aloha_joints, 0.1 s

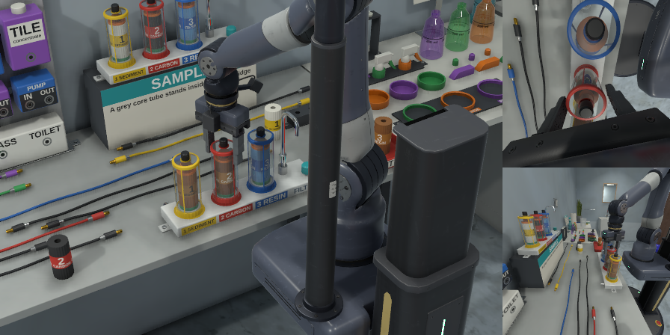R joints -24 11 112 0 57 -86, 337 126 947, 0 0 -100, -94 -34 0, 67. Torso joints 461. Base. Camera -965 821 1949, 70 -41 -58, -52 -86 -2
[-0.423, 0.188, 1.959, 0.002, 0.993, -1.501, 0.61, 0.461, 0.000, 0.000, 0.000]

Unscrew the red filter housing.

[-0.425, 0.190, 1.959, 0.001, 0.992, -0.991, 0.61, 0.461, 0.000, 0.000, 0.000]
